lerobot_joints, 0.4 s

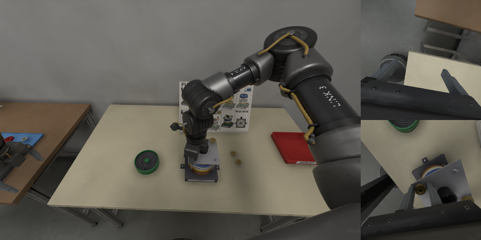R joints 105 20 -113 124 -67 1 134, 420 -142 1014, 1 0 -100, 85 -53 0, 33. L joints 109 57 -123 96 -72 8 21, 501 470 1012, 0 0 -100, 96 -28 0, 110. Torso joints 820. Base. Camera 130 -19 1520, 70 -17 -69, -24 -97 0
{"right_j1.pos": 104.9, "right_j2.pos": 19.6, "right_j3.pos": -113.0, "right_j4.pos": 124.0, "right_j5.pos": -67.3, "right_j6.pos": 1.5, "right_j7.pos": 134.0, "right_grip.pos": 30, "left_j1.pos": 108.7, "left_j2.pos": 56.6, "left_j3.pos": -122.7, "left_j4.pos": 95.7, "left_j5.pos": -72.2, "left_j6.pos": 8.3, "left_j7.pos": 21.1, "left_grip.pos": 100, "t1.pos": 820.1, "forward.pos": 0.0, "left.pos": 0.0, "turn_left.pos": 0.0}

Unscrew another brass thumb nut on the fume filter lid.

{"right_j1.pos": 104.6, "right_j2.pos": 19.4, "right_j3.pos": -112.8, "right_j4.pos": 124.0, "right_j5.pos": -67.7, "right_j6.pos": 1.6, "right_j7.pos": 139.8, "right_grip.pos": 12, "left_j1.pos": 108.7, "left_j2.pos": 56.6, "left_j3.pos": -122.8, "left_j4.pos": 95.7, "left_j5.pos": -72.2, "left_j6.pos": 8.3, "left_j7.pos": 21.1, "left_grip.pos": 100, "t1.pos": 819.9, "forward.pos": 0.0, "left.pos": 0.0, "turn_left.pos": 0.0}
